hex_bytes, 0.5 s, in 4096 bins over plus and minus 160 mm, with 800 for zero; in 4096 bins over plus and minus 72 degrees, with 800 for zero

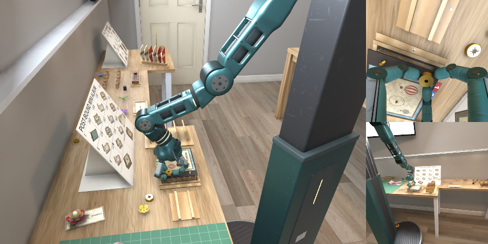R -46 680 752, 0 100 0, -100 0 1, 32, tips 0 -24 137, 21 12 137, -21 12 136. Base. Camera 709, 1 52 86, 100 -1 0

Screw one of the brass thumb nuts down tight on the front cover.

8008018047FC8031CCC82800800800800800800800800800800800800
